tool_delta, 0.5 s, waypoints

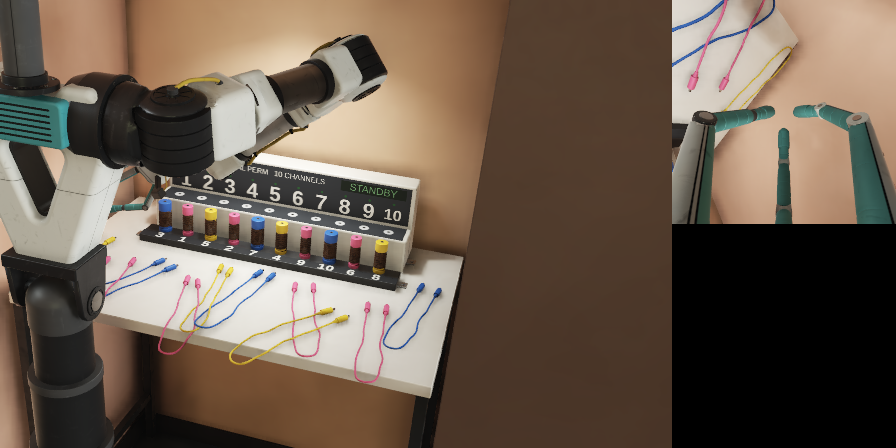R -454 667 1446, -75 64 17, -65 -76 0, 27, tips 0 -20 199, 17 10 199, -17 10 199. Base. Camera 864, 3 43 90, 100 -8 0

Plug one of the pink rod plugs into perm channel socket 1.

R477433497509480511500t500500500i500500500m500500500
